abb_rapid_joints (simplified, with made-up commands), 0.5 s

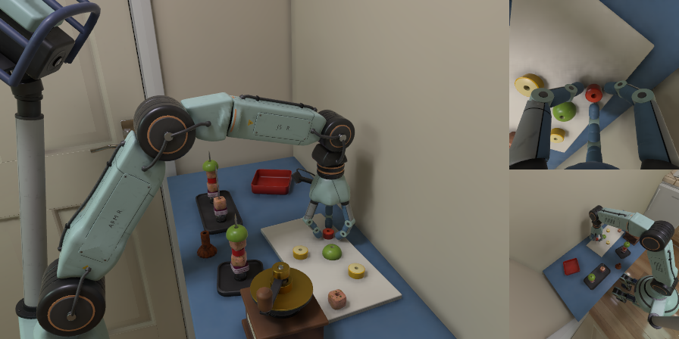R joints 11 18 76 3 73 -2, 529 -97 32, 0 0 -100, 99 -16 0, 36, tips 0 -26 146, 22 13 147, -23 13 147. Torso joints 84. Base. Camera -15 -738 605, 43 79 -44, 86 -51 -5
MoveAbsJ [11.3,18.0,76.4,2.9,72.9,-2.4], v10, fine, tool0;
g_MoveTo 36.4;
Set_thumb [0.0,-26.3,146.3];
Set_index [22.4,13.2,146.6];
Set_middle [-22.7,13.3,146.9];
Set_torso [84.2];
Set_base [0.0,0.0,0.0];

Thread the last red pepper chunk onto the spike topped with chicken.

MoveAbsJ [11.3,18.0,76.9,2.9,72.4,-2.4], v10, fine, tool0;
g_MoveTo 25.4;
Set_thumb [0.0,-21.4,147.3];
Set_index [18.4,10.2,146.6];
Set_middle [-17.7,10.3,146.9];
